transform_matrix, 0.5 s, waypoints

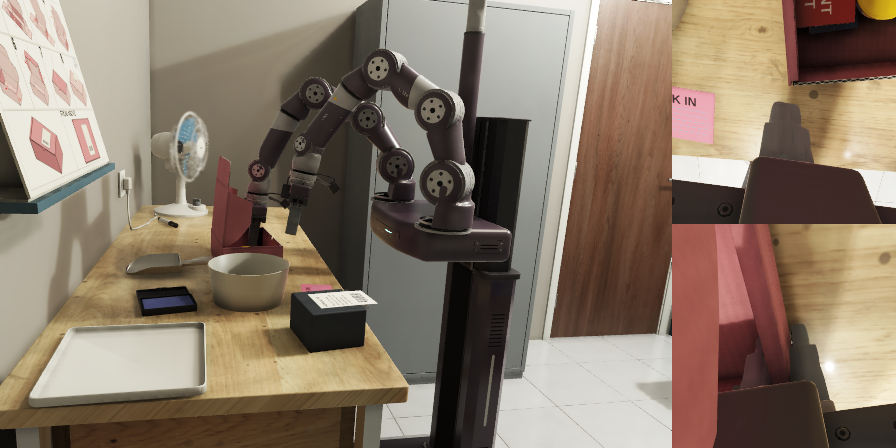R 471 -266 888, 9 0 -100, 14 -99 1, 13. L 383 -38 980, 18 5 -98, -13 -99 -7, 0. Base. Camera 565 1300 1281, -21 -96 -20, -98 21 6
right matrix: 0.986 0.141 0.092 0.471 0.142 -0.990 0.002 -0.266 0.091 0.011 -0.996 0.888; gripper: 0.013
left matrix: 0.976 -0.125 0.176 0.383 -0.136 -0.989 0.051 -0.038 0.168 -0.074 -0.983 0.980; gripper: 0.000
base: 0.000 0.000 0.000

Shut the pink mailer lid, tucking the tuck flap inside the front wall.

right matrix: 0.995 0.046 0.094 0.422 0.047 -0.999 -0.012 -0.248 0.093 0.016 -0.996 0.889; gripper: 0.000
left matrix: 0.976 -0.125 0.176 0.382 -0.136 -0.989 0.051 -0.038 0.168 -0.074 -0.983 0.980
